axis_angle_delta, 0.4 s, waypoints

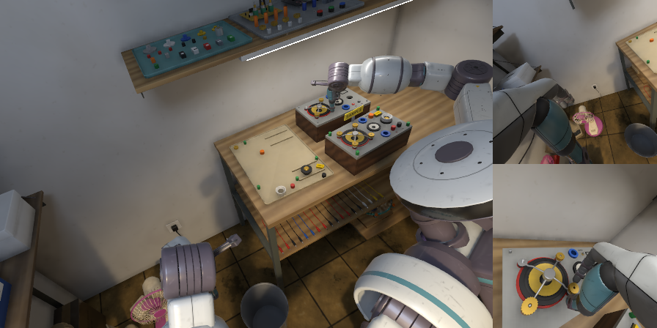R 763 -524 144, 1 0 -100, 45 -89 1, 15, tips 21 34 153, 23 84 155, 9 55 82. L 513 456 293, 0 0 -100, -100 0 0, 119, tips 21 14 152, 30 -130 154, 6 -130 154. Base. Camera 130 503 944, 59 -42 -69, -69 -71 -16

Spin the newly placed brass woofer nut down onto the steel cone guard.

right position: -1.4 0.0 -0.2; rotation: 0.54 0.84 0.06 0.8; gripper: 1.6; thumb: 0.0 0.0 0.0; index: 0.0 -0.1 0.0; middle: 0.0 0.0 0.7
left position: -0.1 0.0 0.0
base: 0.0 0.0 0.0
